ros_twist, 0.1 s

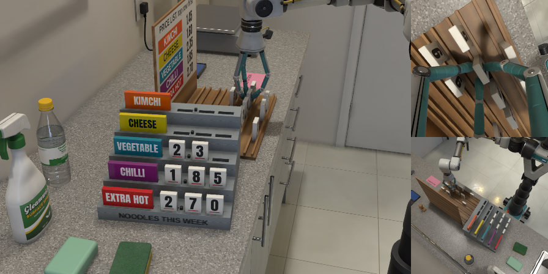R 473 -508 53, 0 0 -100, -50 87 0, 19, tips 0 -16 199, 13 7 200, -14 8 200. Base. Camera 227 921 728, 22 -84 -49, -97 -26 0

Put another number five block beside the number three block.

twist: {linear: {x: 0.000, y: 0.000, z: 0.000}, angular: {x: 0.00, y: 0.00, z: 0.00}}
gripper: {position: 0.014}
thumb: {thumb_x: 0.000, thumb_y: 0.009, thumb_z: 0.011}
index: {index_x: -0.018, index_y: -0.009, index_z: 0.003}
middle: {middle_x: 0.000, middle_y: 0.000, middle_z: 0.000}
cmd_vel: {linear: {x: 0.000, y: 0.000}, angular: {z: 0.00}}
